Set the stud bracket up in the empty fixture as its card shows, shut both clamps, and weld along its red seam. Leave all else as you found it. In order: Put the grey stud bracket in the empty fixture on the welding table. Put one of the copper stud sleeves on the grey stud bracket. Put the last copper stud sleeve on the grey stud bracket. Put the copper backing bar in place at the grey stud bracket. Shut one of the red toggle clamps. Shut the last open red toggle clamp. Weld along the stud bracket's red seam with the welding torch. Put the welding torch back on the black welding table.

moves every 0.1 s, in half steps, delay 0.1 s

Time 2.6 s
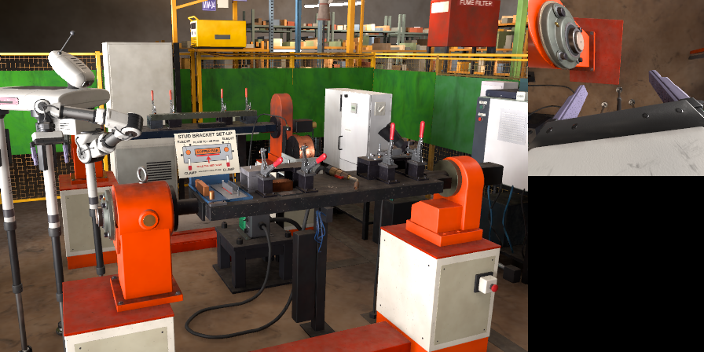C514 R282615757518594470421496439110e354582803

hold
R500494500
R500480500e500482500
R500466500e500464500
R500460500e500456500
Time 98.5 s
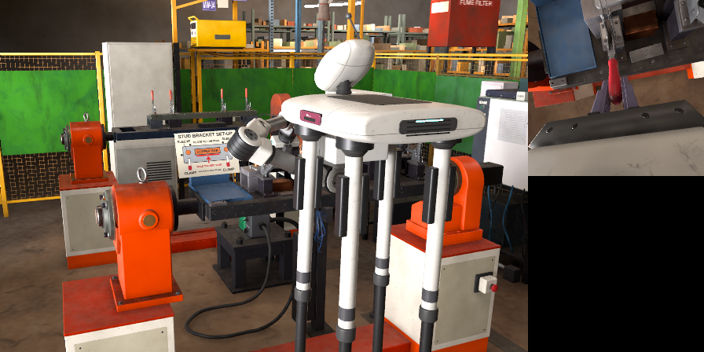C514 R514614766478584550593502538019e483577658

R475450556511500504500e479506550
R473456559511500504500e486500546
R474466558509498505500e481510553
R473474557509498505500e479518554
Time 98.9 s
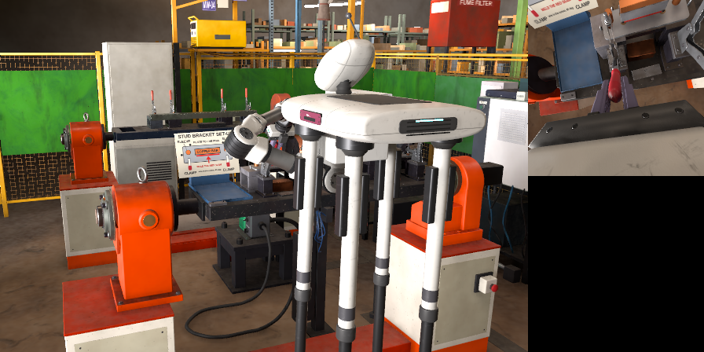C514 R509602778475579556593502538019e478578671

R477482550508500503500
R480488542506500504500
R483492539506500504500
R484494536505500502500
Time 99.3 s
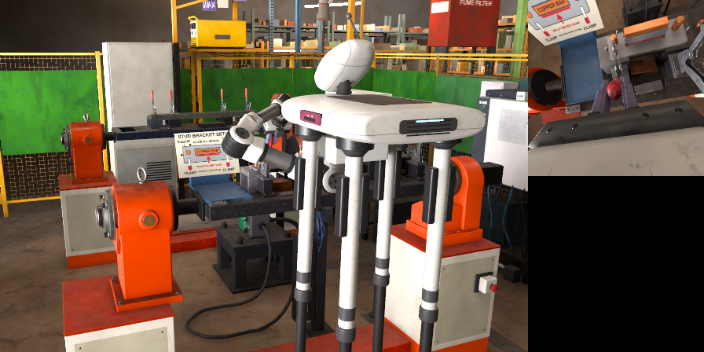C514 R505598787474576560592502538019e476578677

R484498532505500502500
R485500529505500502500
R486500526
R485500529503498501500
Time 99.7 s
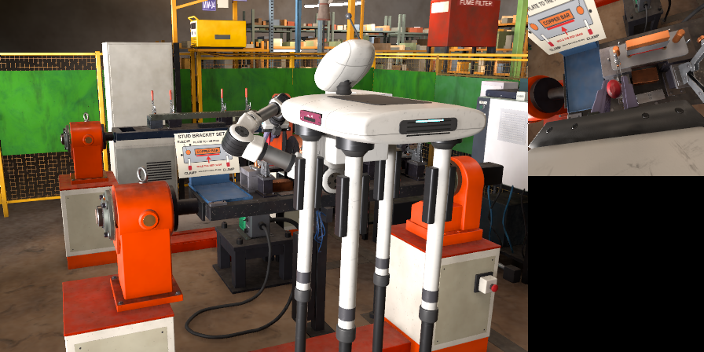C514 R503596793473573562592502538019e476578680

hold
R494504505503500501500
hold
R496504502500500500500
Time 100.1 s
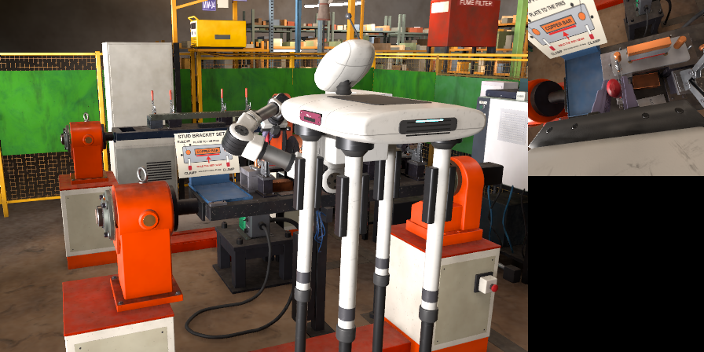C514 R502596796472572563592502538019e476578682

R498502501500500500500
hold
hold
hold
R500500500
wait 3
R500500500500500500532
hold
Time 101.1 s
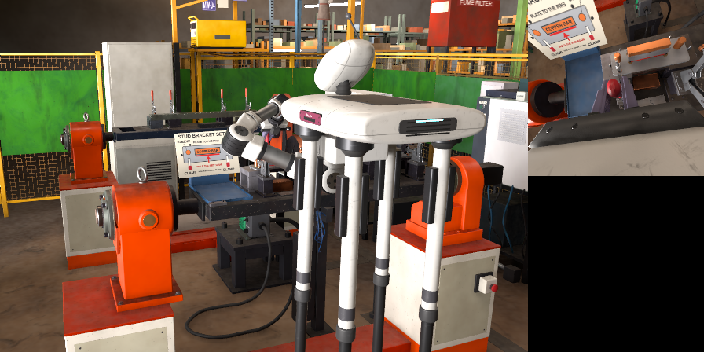C514 R502596796472572564592502538019e476578682

hold
hold
hold
hold
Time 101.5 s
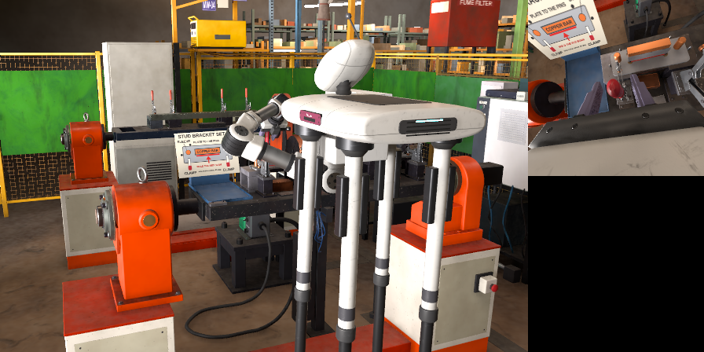C514 R502596796472572564592502538051e476578682

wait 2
R506498480
R515494456
R528490438
R543488431
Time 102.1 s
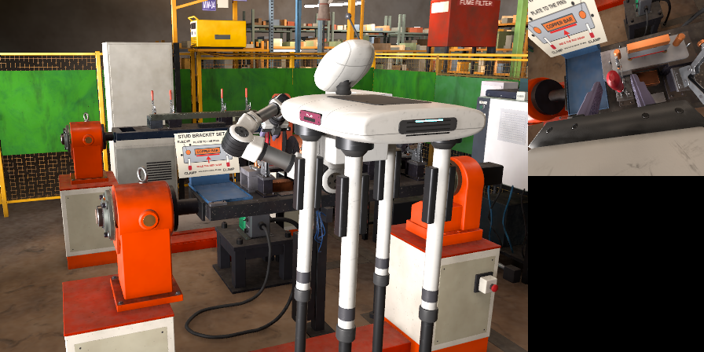C514 R503595792472572564592502538051e476578679

R564492439
R583496450497500499500e511478499
R596502464e501482539
R603506474497500499500e497480570
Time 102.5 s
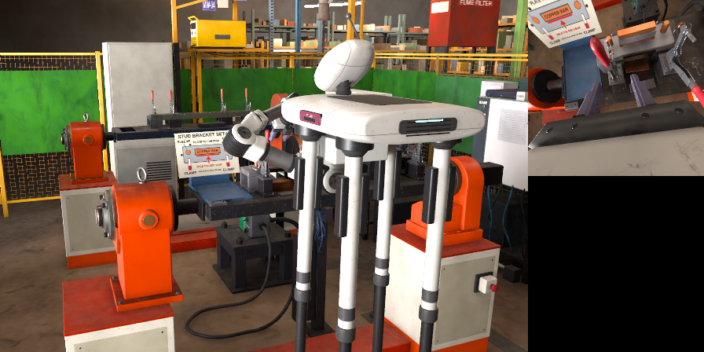C514 R516593779472572564592502538051e478576673

R606514481495500498500e499476593
R606520486491500495503e509470608
R606528495487500495500e518468624
R602534501484500494505e532470629
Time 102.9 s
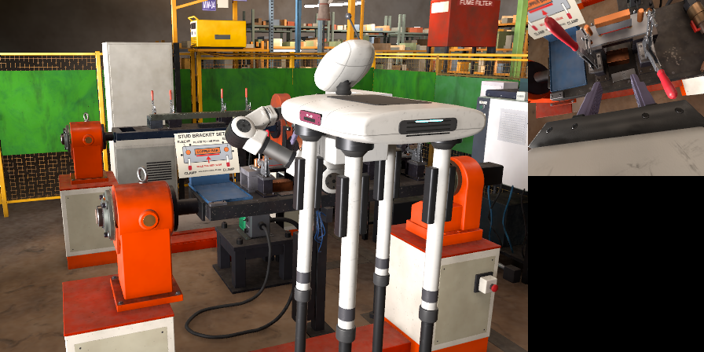C514 R538596774473574561592502539051e479571691

R596540506481500493500e539480630
R584542509481500493500e538492619
R558544515486500493500e527512596
R533544518491500495500e513528569
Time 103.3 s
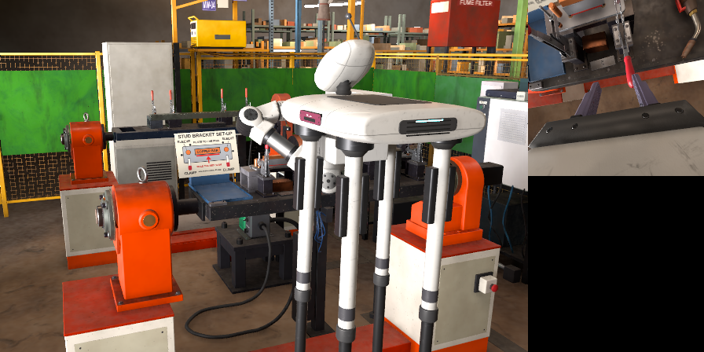C514 R559604775476583551592503538056e487566719

R509542520e502530541
R497540521500502500504
R492538521500502500500
R493532519
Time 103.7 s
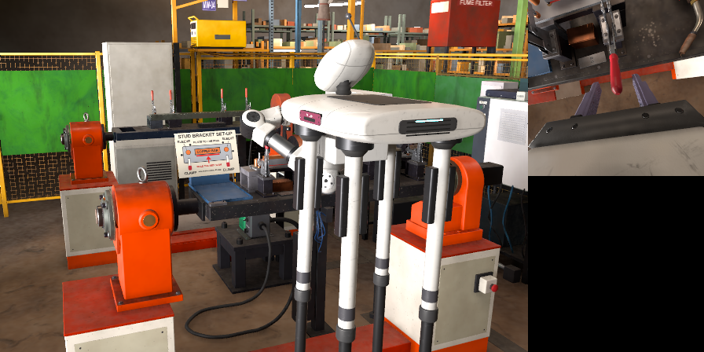C514 R562614779478585548592503538056e488571729

R496518511
R499506503500500500497
hold
R500498500500500500460
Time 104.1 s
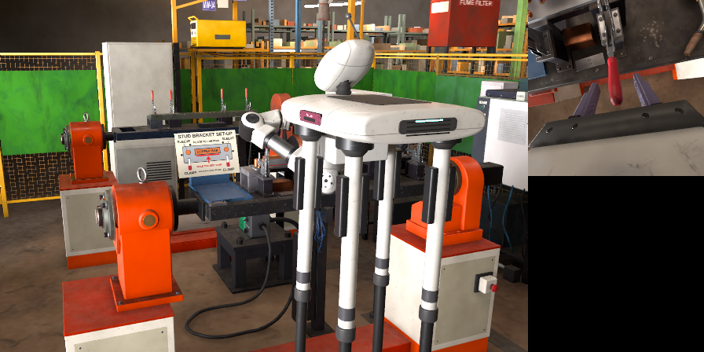C514 R561618782478585548592503538060e487573729

R500498500502500499460
R500500500502500499460
R500500500500500500460
R500500500498500501467
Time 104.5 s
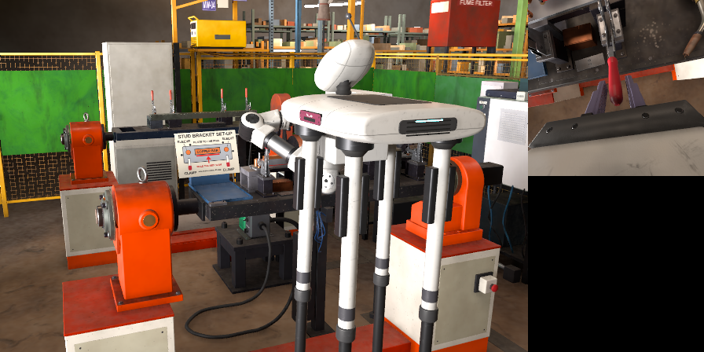C514 R561618782478585548592502538026e487573729

hold
R500500500500500500500
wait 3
R495482513503500501500
R489462527507500501500
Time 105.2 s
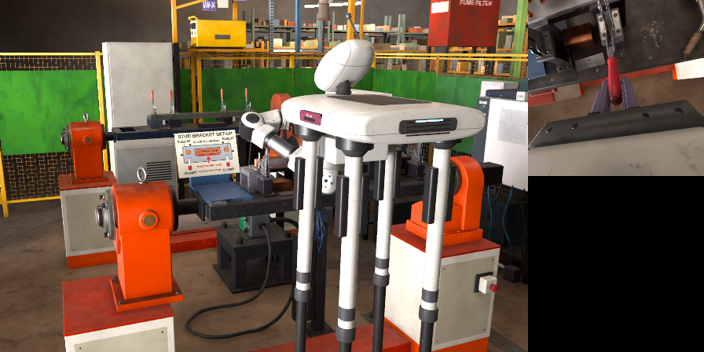C514 R561618782478585548592503538019e487573729

R482448542510500502500
R479446550511500504500
R476450558511500506500
R475456560511498506500
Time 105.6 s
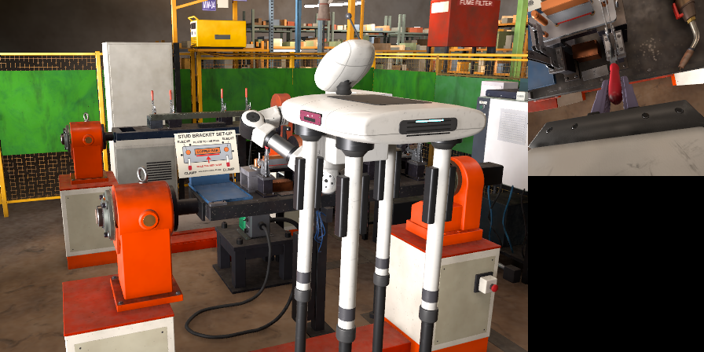C514 R559608789477582552593502538019e488571728

R475466560511498504500
R476472558510500502500
R479480550508500503500e500508509
R480488542506500504500e499522521
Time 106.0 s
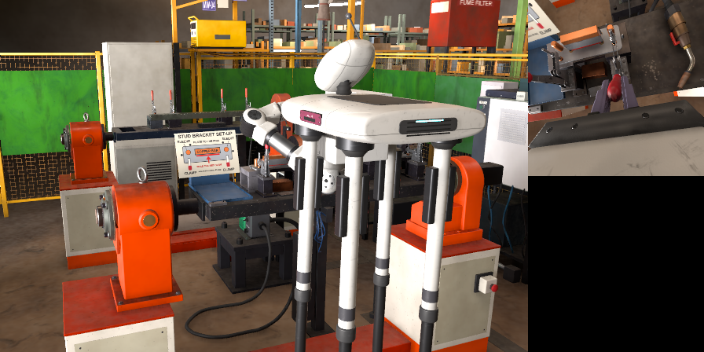C514 R554599801474577558592502538019e489569728

R483492539506500504500e496534529
R484494536505500502500e497526521
R486496531505500502500
R487498528
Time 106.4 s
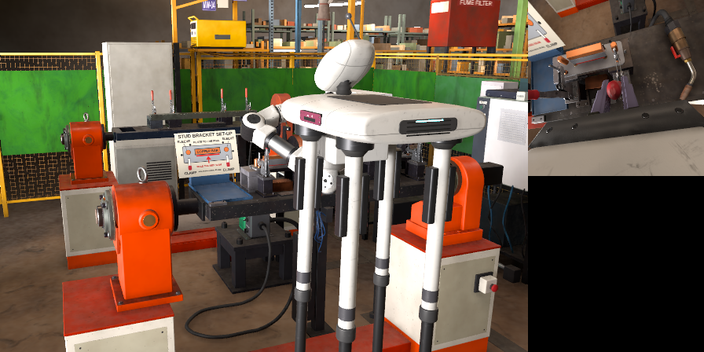C514 R551597809473574561592502538019e488574733

R488500526505500502500
R487500528
R489500523
hold
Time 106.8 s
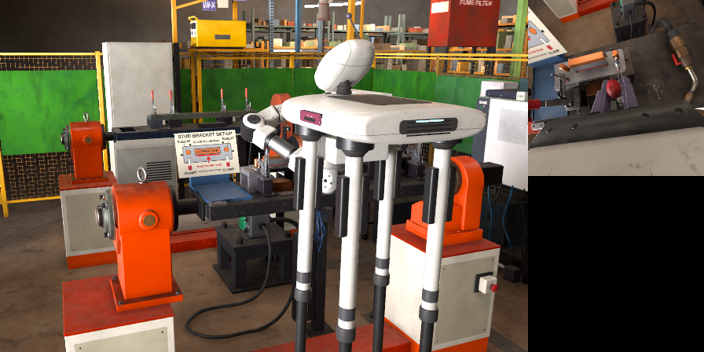C514 R549596815472572564593502538019e488575733

hold
R500500500
hold
hold
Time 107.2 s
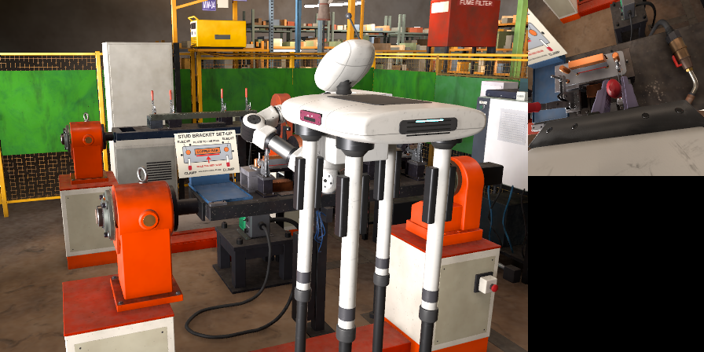C514 R548596815472572563592502538019e488575733

hold
R500500500500500500532
hold
hold
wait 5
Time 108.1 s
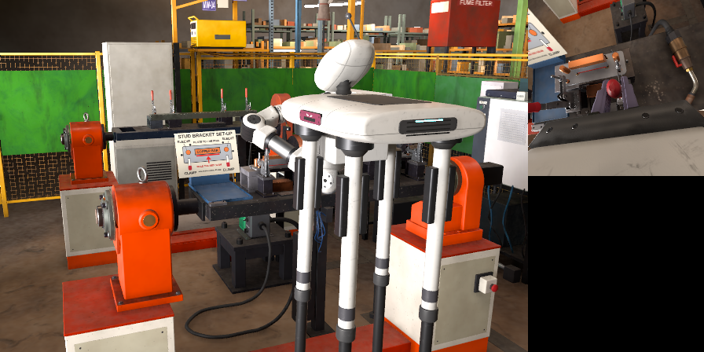C514 R548596815472572563592502538033e488575733

hold
hold
hold
hold
R502480490500500500507
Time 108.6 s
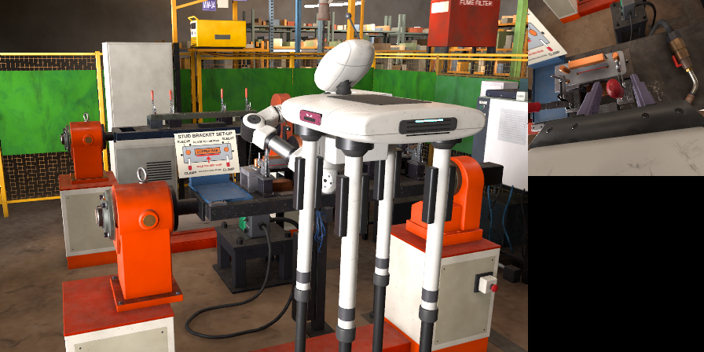C514 R548596815472572563593502538051e488575733

R505458482500498500520
R509436472
R513426467500500500519
R512436470
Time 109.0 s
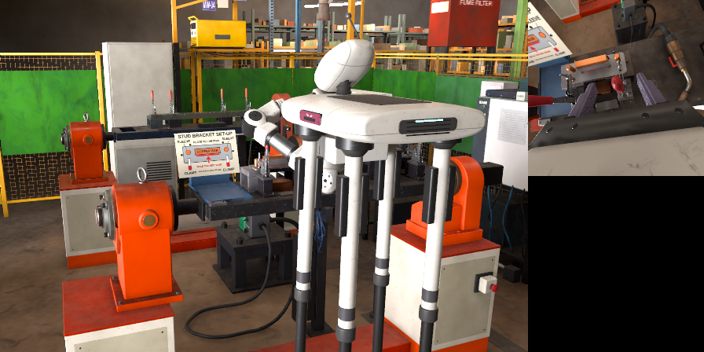C514 R550586810472572563592502538077e490571732

R508456479
R502478490
hold
hold
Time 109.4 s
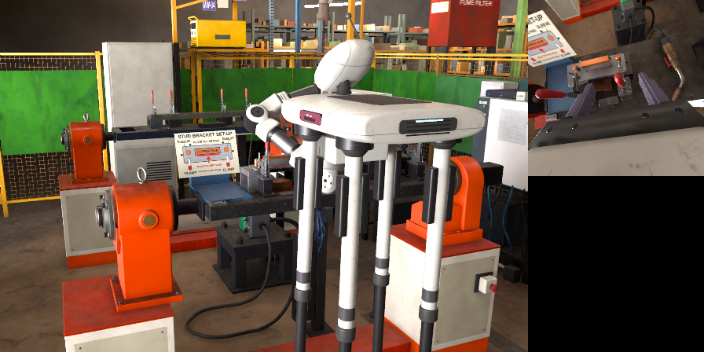C514 R551577806472572563592502538077e492566730

hold
R504500500
R516504497498504496500
R538512491496512491500e502502504
R563520484494522483500e503498501
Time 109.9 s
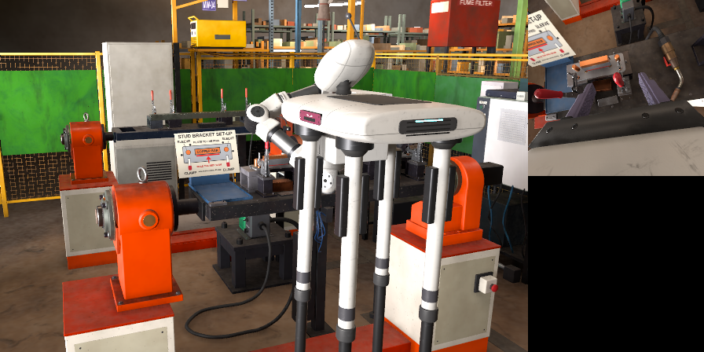C514 R553578806473573563593501537077e492566731

R585528478490528478500e503496501
R597538472481534474500e503500505
R609544464474540468500e504502509
R622540454470542459500e502504510
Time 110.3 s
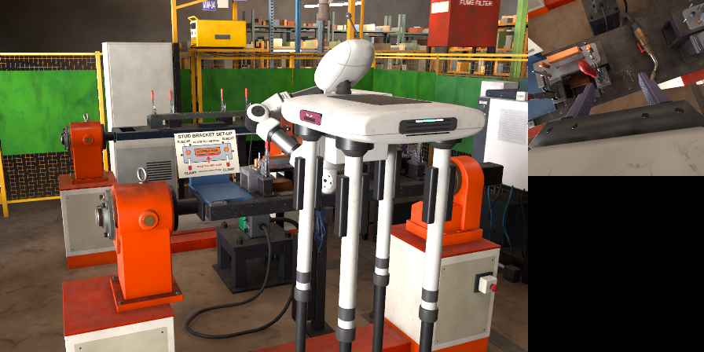C514 R570584802497580560598490519077e493565731

R631528441468542451500e502504510
R633512435467540445500e502506510
R620496450468536440500e501510513
R605478475469530435500e500516515
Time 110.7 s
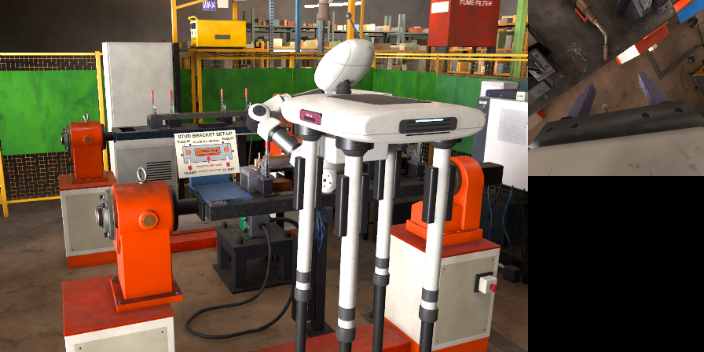C514 R597590790540585535591459495077e494566733

R590458498472520431500e499518516
R574444521476508430500e499518516
R555436543479496432500e498518514
R536436563484488437500e498518514
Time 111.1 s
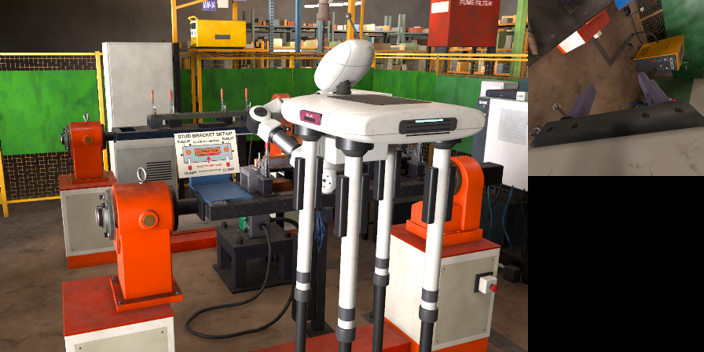C514 R617583788580559510560420495077e494568736

R516442576487480444500e497516512
R501454583487474453500e498514510
R492466581488474461500e500512509
R485476576491476471500e499510507
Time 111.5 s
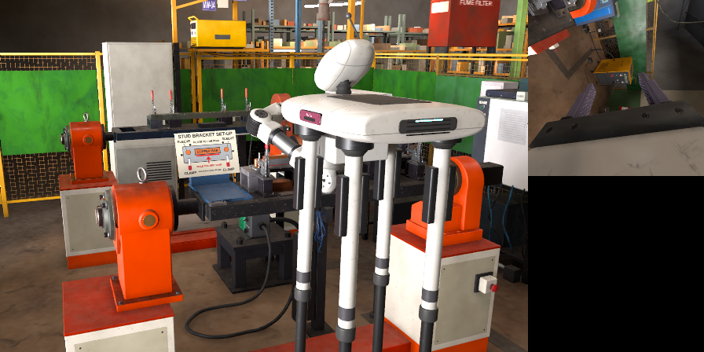C514 R622569805596521519519403512077e495572739

R482486561492478479500e498508505
R487494544496484486500e499504503
R493496523498490492500
R498498510
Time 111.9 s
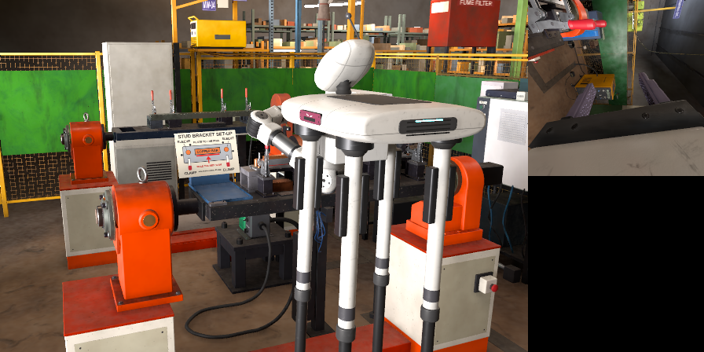C514 R619567816595509531504402518077e494573740

hold
hold
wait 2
B499498502
B498495504
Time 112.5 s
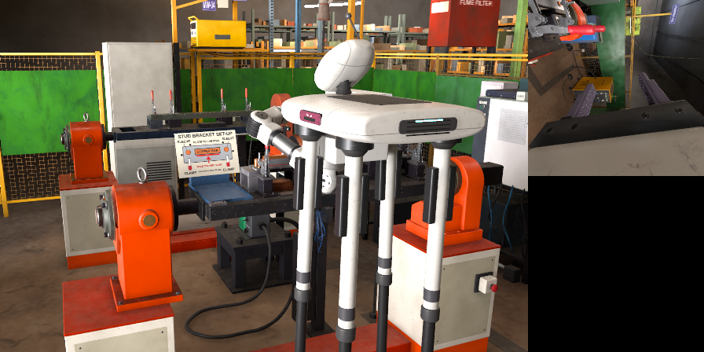C514 R619566818594508532502402518077e494573740

B498492506
B497489508
R500502500 B496487510
B496485512
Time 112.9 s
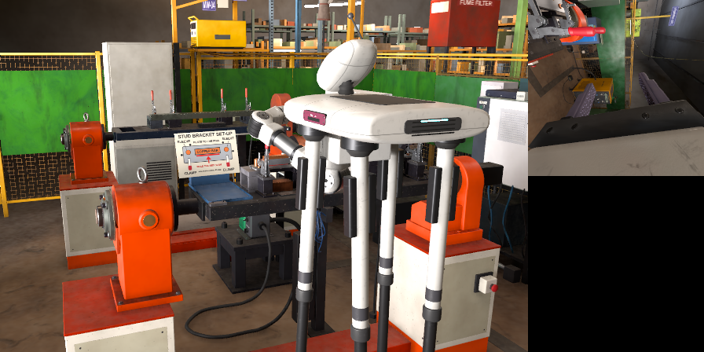C514 R619566818594508534502402518077e496573739

B495483514
B494480516
B494478518
B493476520
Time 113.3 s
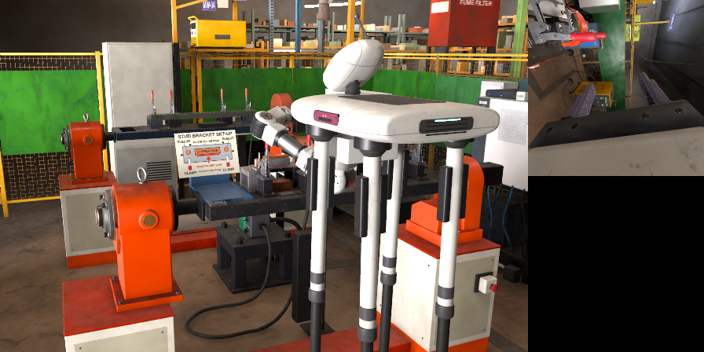C514 R618566821592508538501402518077e499573736

B492474521
B492471523
B492469524
B491468526
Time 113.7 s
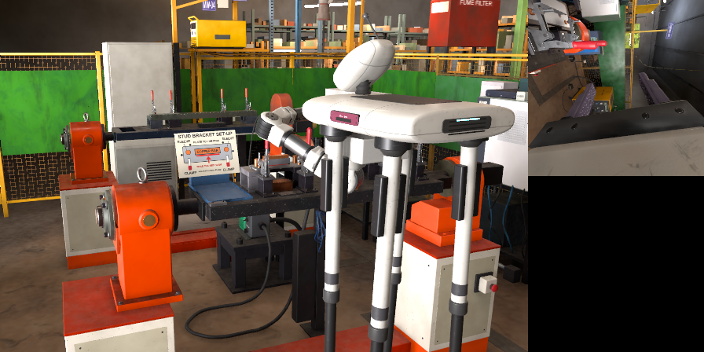C514 R618566824590508544500402518077e505573732

B490466527
B490464529
B490462530
B489461531
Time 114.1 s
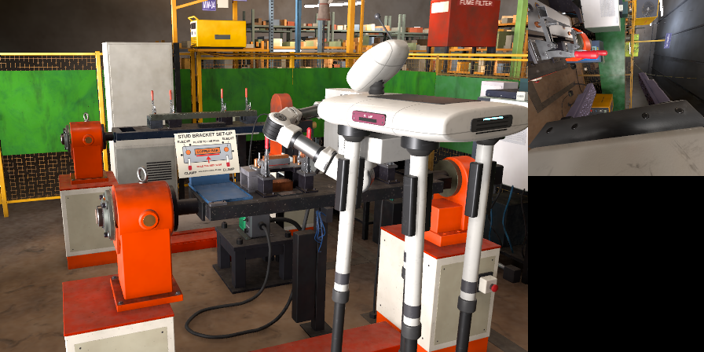C514 R618566828586508551498402518077e512573728

B489460532
B488459533
B488458534
B488456535
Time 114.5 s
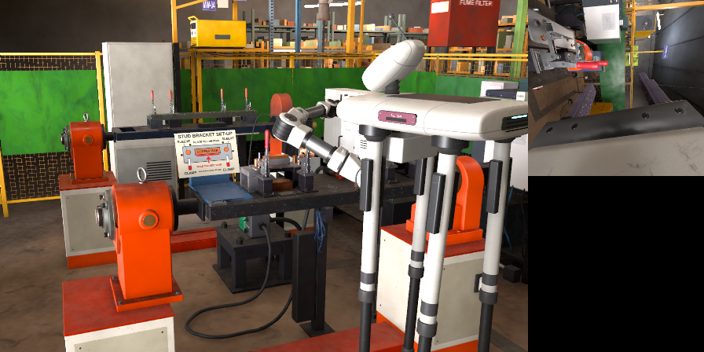C514 R617566833580508559496402518077e522573723

B488455536
B488455536
B488455536
B488454537
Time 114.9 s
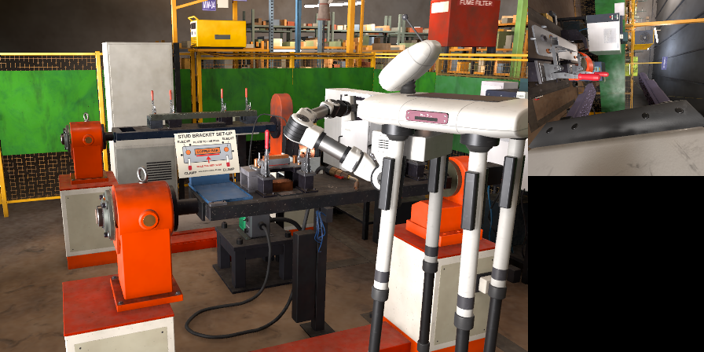C514 R616566839574508567495402517077e532573719

B487453537
B487453537
B487454537
B488454537
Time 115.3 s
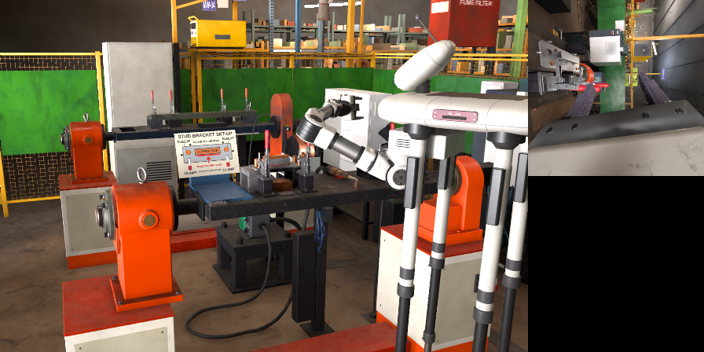C514 R613566845566508575493402517077e544573716

B488454537
B487454537
B487455536
B488455535
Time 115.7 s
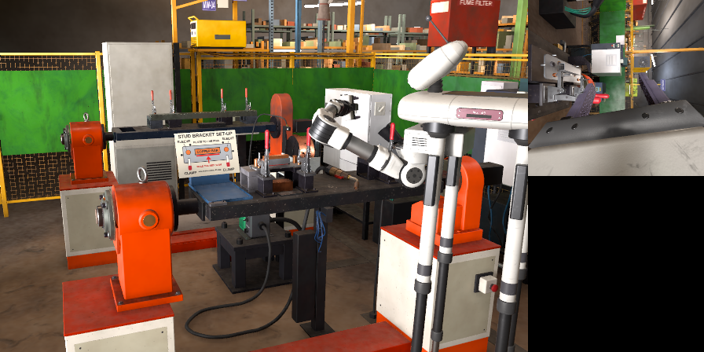C514 R610567850557508582491402516077e556573714

B488456535
B488457534
B489459533
B489460532
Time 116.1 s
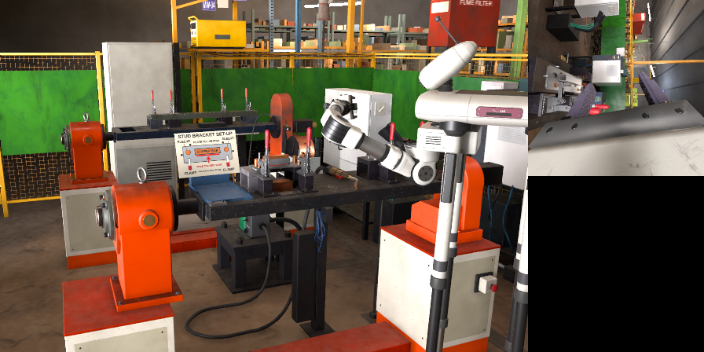C514 R607567855548508588489402515077e567573714

B489461532
B490462530
B490464529
B490466527
